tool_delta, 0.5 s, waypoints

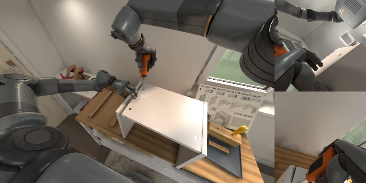R 37 261 451, 5 100 2, 73 -5 68, 35, tips 7 19 122, 25 68 125, 6 73 126, -14 61 121. L -38 430 380, 61 72 -32, -63 69 34, 58, tips 17 -10 123, 27 -84 125, 6 -84 124, -13 -40 67. Base. Head 22 45. Camera 1531, 0 71 71, 100 0 0

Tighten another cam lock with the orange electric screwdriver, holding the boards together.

R501500499500500500485t508532491i498479492m500485495r500500500 L500507514507500500501t500500500i500500500m500501500r500500500 B500500500 E500500
